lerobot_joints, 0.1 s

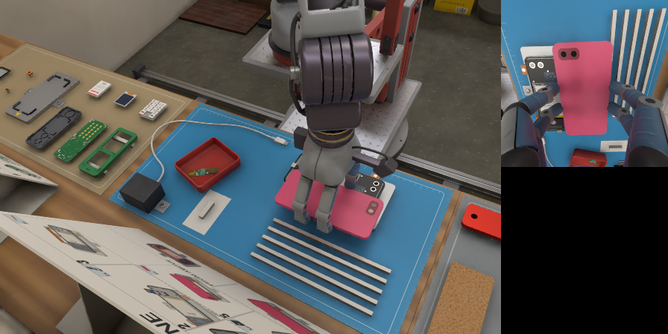R joints -31 26 107 0 46 32, 761 272 854, 0 0 -100, 100 0 0, 71, tips 18 -44 146, 18 43 146, -18 44 146, -18 -43 146. Torso joints 294. Camera 1123 427 1404, -50 -42 -76, -52 84 -12
{"j1.pos": -31.4, "j2.pos": 26.4, "j3.pos": 107.5, "j4.pos": -0.2, "j5.pos": 46.0, "j6.pos": 31.6, "grip.pos": 56, "thumb_x.pos": 18.3, "thumb_y.pos": -43.8, "thumb_z.pos": 146.3, "index_x.pos": 18.4, "index_y.pos": 43.3, "index_z.pos": 146.5, "middle_x.pos": -18.4, "middle_y.pos": 43.8, "middle_z.pos": 146.4, "ring_x.pos": -18.4, "ring_y.pos": -43.0, "ring_z.pos": 146.4, "t1.pos": 294.4}

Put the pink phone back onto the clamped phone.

{"j1.pos": -32.6, "j2.pos": 22.1, "j3.pos": 114.9, "j4.pos": 0.3, "j5.pos": 43.3, "j6.pos": 32.9, "grip.pos": 45, "thumb_x.pos": 18.3, "thumb_y.pos": -34.6, "thumb_z.pos": 145.5, "index_x.pos": 18.4, "index_y.pos": 26.5, "index_z.pos": 144.7, "middle_x.pos": -18.4, "middle_y.pos": 26.8, "middle_z.pos": 144.7, "ring_x.pos": -18.4, "ring_y.pos": -24.7, "ring_z.pos": 144.5, "t1.pos": 294.3}
